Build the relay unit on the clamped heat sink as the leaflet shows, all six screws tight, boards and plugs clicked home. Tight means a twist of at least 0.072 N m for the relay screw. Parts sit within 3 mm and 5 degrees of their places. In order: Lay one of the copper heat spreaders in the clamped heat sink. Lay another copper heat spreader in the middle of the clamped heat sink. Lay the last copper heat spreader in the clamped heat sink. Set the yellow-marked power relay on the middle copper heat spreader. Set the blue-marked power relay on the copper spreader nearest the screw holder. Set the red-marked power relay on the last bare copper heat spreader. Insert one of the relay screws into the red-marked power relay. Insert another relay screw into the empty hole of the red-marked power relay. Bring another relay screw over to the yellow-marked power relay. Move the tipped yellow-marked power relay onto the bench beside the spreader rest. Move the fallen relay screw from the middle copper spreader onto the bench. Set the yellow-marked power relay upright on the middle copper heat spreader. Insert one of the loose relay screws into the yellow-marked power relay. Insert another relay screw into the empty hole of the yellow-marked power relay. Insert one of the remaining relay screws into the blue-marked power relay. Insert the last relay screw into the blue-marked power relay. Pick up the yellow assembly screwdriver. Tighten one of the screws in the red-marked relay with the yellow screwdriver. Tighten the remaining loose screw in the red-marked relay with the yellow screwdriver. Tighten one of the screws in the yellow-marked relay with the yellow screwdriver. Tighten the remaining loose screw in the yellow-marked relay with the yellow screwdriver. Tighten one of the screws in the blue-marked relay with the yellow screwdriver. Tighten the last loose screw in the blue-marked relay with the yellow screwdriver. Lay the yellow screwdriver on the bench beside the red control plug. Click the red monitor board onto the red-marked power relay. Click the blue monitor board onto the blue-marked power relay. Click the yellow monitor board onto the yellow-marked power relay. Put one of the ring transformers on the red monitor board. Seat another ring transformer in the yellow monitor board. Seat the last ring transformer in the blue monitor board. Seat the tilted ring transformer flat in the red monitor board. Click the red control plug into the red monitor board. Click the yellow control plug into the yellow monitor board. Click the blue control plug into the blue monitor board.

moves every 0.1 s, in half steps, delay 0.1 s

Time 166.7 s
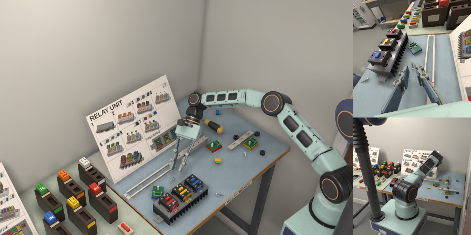C540 R511833560470564430408500539022e600753567

R492530478
R494524487
R497512493
R499510496
hold
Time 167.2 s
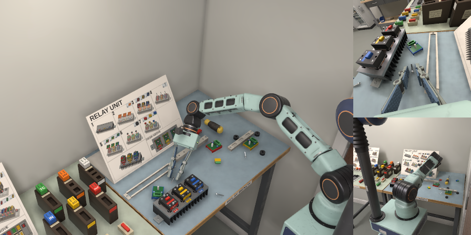C540 R510838556470564430408500540022e599755566

hold
R498504498
R500500500
R502502502
R502504502
R502506502
hold
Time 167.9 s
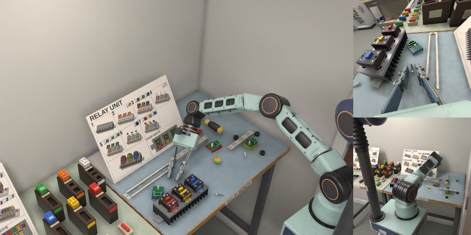C540 R509838556470564430408500539022e599755566

hold
R502506502500500500490
R502506502500500500490
R502506502502500498487
hold
R500504502
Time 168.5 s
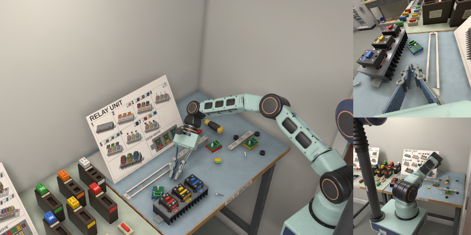C540 R510839556470564429408500539008e599755566

hold
R500504502500500500497
hold
hold
R500480502
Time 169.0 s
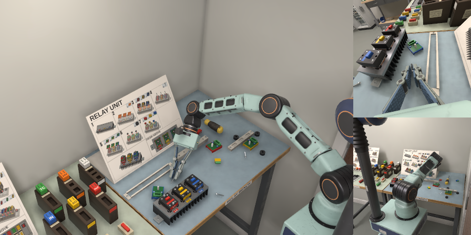C540 R510839556470564429408500539008e599755566

R500452500502500498500e504458491
R502422492509496498500e502426478
R506410481518492493500e501406465
R511414463533484486500e493386444
R516430450548476483500
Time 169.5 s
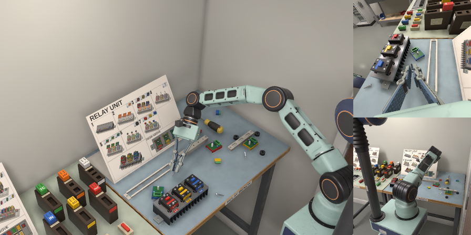C540 R510824554473569433407500537008e600741562

R513450441556472482500
R516464438560472483500
R518472438562470487500
R518474440563470492500
R516474440562472494500
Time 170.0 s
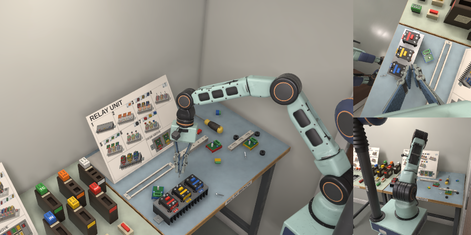C540 R515811539496596474401500513008e596711536

R516472438564472496500
R516474438565472500500
R515482442562472504500
R515504446556474507500
R511526451549478508500
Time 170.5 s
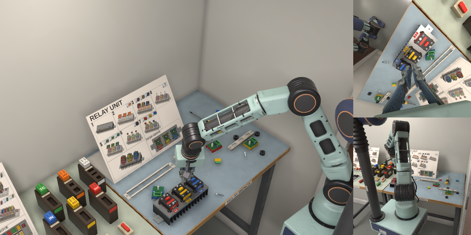C540 R520805523495595532401500486008e599696505

R506542469531486506500
R501544486514494503500
R500528500
hold
hold
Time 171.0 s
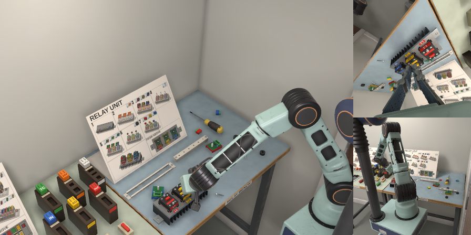C540 R521813516486583553403500475008e594697494

hold
hold
R500506498504500501500
R501512496508500500500
R501514496
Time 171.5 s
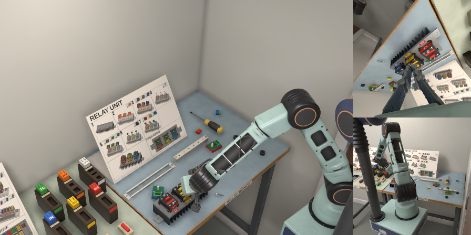C540 R521814516486583555403500475008e594697494

R500512498
R500508500
hold
R500500500
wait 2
R500508500
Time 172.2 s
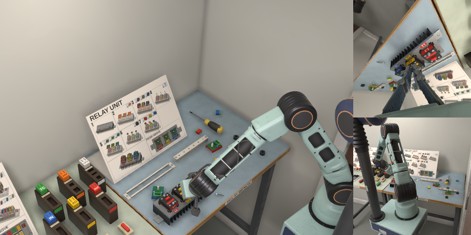C540 R521816515486582556403501475008e592699493

R500516498
R500514498
hold
hold
R500500500500500500514
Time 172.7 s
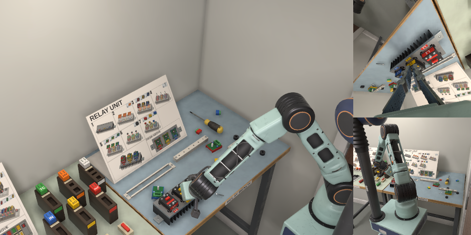C540 R521819515486582556403501475008e590700493

hold
hold
hold
hold
hold
R500474500
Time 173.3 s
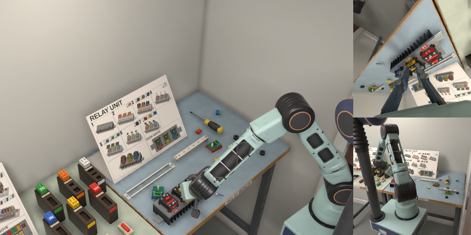C540 R521819515486582556403501475022e590700493

R504452503498504500500
R519454518492526500500
R536476535484552499500
R542494545478564500500
R547504544477568502500
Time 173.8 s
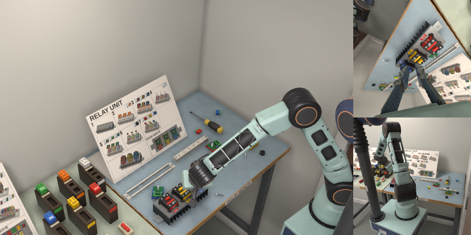C540 R525811519497585552400500495022e595697496

R548508546477570504500
R547508544478570508500
R546508546480568510500
R544508545481568513500
R546508546483570515500
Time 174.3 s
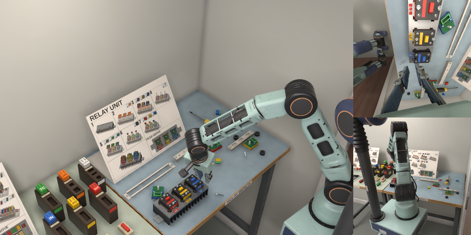C540 R538812531518595527417500556022e597697506

R546508546486570518500
R545508543488568520500
R546508546490570520500
R544506547494568521500
R544506547498568522500
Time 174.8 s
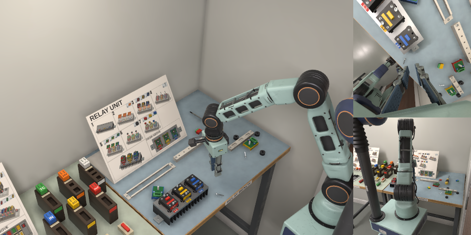C540 R550815543511599503469501595022e607693513

R544508545502568523500
R546508548504570523500
R544506547506568524500
R544506547508568522500
R546508548513568519500
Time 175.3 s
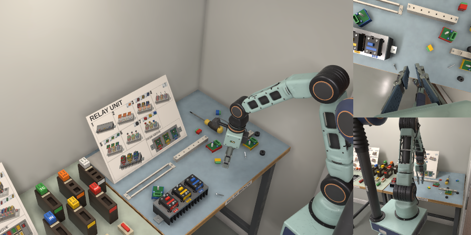C540 R562817556490599503533500594022e619688513

R544506547515566517500
R544506547517568516500
R547508550518570514500
R544508547518566510500
R540508544521562508500
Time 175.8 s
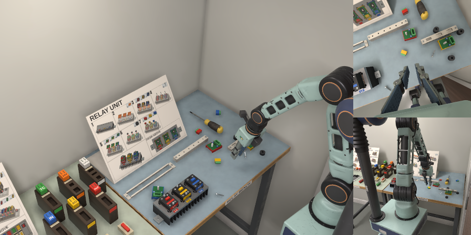C540 R574819569482595526583500555022e623686507

R541516543522560504500e424518461
R540526546522562502500
R532534543518550501500
R516540532512526500500
R509534518506510499500
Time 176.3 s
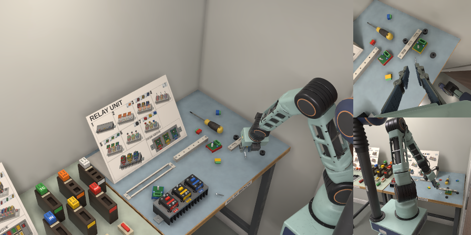C540 R584825581498588548600501504022e603692499

R503516507
R500502500500500498500
R500500500
hold
hold
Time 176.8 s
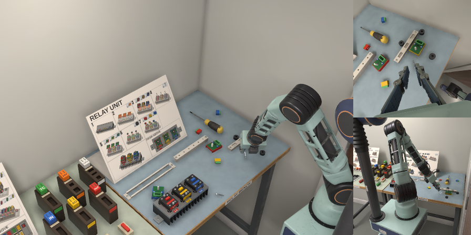C540 R585829583500587550600500499022e595697499

R502502500
R505516505500502500500
R509532508500504500500
R506540511
R504538513
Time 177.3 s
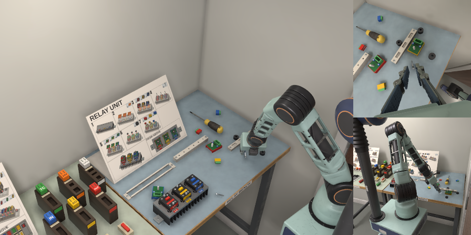C540 R587834585501587550600500497022e592700501

R502532511
R498522508
hold
R500508502
hold
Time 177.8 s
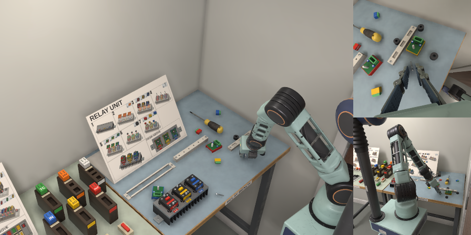C540 R587839586501587550600500497022e586704505

hold
R500506502500500500490
R500506502500500500490
R499506504500500500490
R500506502500500500492
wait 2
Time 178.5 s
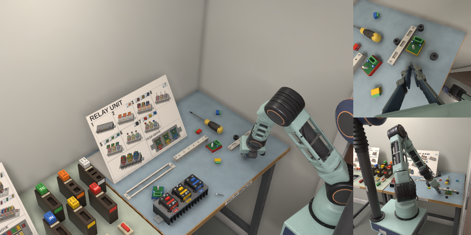C540 R587839587501586550600500497009e586705505

hold
hold
R493484495494502501500
R483466484485508501500
R466458463471516503500
R446458443454524505500
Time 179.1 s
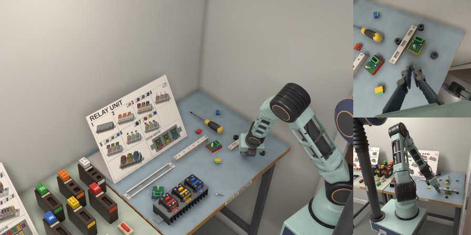C540 R585836585502589546600501495008e592700506

R434460432445530510500e573476555
R425464424440532513500
R422468420439530519500
R421466422439530523500
R423466424440532525500
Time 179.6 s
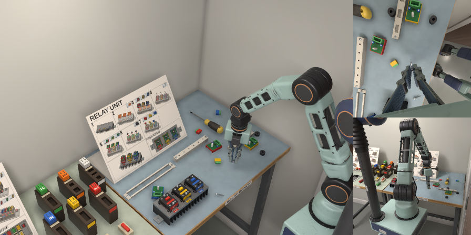C540 R568826567500600500595500469008e608695519

R421466422441532529500
R421466424445532532500
R421466426446532534500
R424468428450530537500
R428472431454530540500
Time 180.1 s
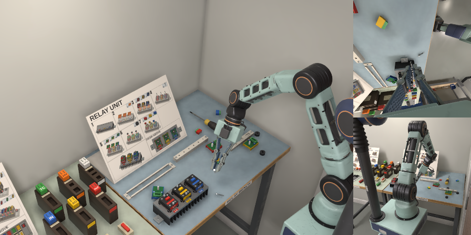C540 R548816547469584456582500443008e612698530

R447490449466524530500
R465508469478516520500
R484512487490508510500
R495506495
R500500498
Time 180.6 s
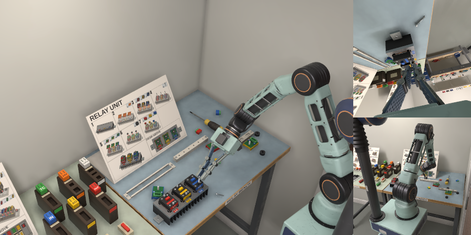C540 R536814535444560443571500429008e613702538

hold
hold
R500506498498500502500
R501512496497500504500
R501516496497500504500
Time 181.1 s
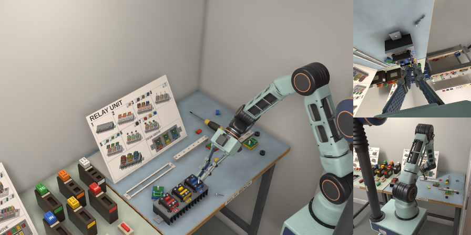C540 R536815534443559443570500429008e613703539

R500514498
hold
R498502500
hold
hold
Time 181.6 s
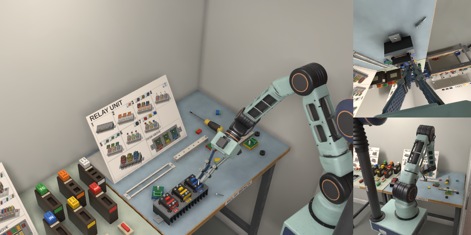C540 R536817534442558443570500429008e613705541

R502508500
R502516500
hold
R500504500
hold
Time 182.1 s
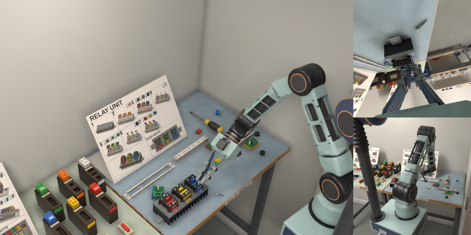C540 R536820534442558442570500429008e612706542

hold
R500500500500500500508
hold
hold
hold
hold
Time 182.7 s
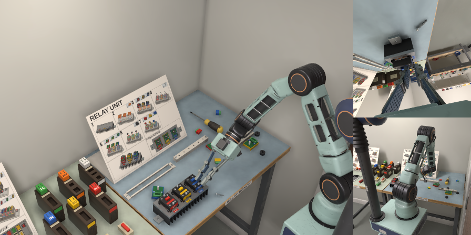C540 R536820534442558443570500429016e612706542

hold
R500496502
R500474502
R504452503503504496500
R525450517516518483500
R546462535527532467500
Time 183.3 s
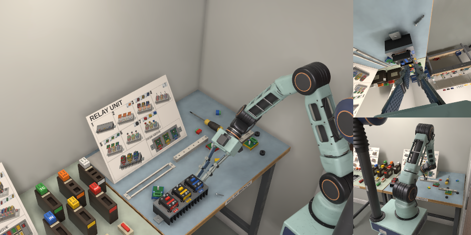C540 R536813535442560445568500427016e614702539

R560474546531540457500
R560484546527540454500
R549490540522534459500
R533494531514524468500
R519500518508514481500
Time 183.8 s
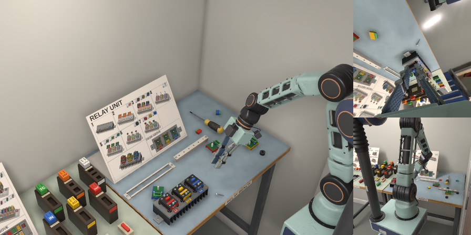C540 R551807546457588481541500409016e624687513

hold
hold
hold
hold
B500503500
B499509500
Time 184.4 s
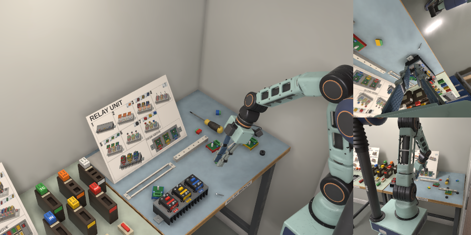C540 R552807547461591485537500407016e625686510

R498500500 B498516500
B498521500
B497526500
B496530500
B496533500
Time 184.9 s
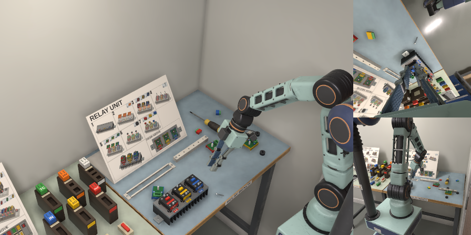C540 R544807540461591484537500407016e618686504

B496534500
B496535500
B496534500
B496532500
B496529500
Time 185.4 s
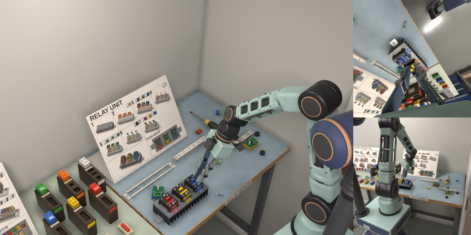C540 R531807526461591485537500407016e605686491

B497525500
B497521500
B498515500
B499508500
hold
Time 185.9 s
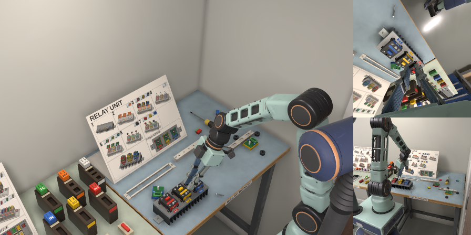C540 R523807518461591485537500407016e596686481

hold
hold
hold
R511496508504508491505
R523494517506516481500
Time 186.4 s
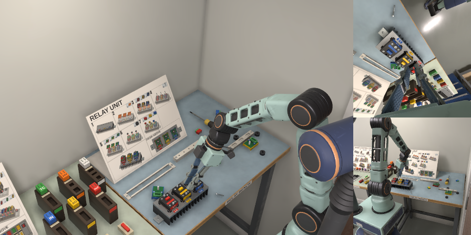C540 R523807518462591485536500407016e596686481

R535506527508524469500
R546522535510532459500
R551532540509534453500
R555536543506536450500
R555540543504538450500
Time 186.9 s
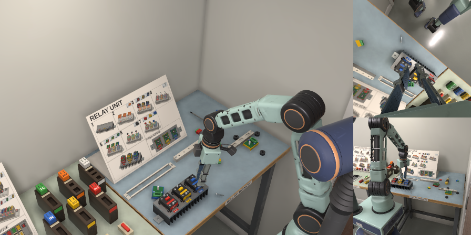C540 R534811527493600499511499401021e590687479

R555544541502538449500
R554552535497534453500
R545558529495528462500
R531552516498518477500
R517542505500508490500
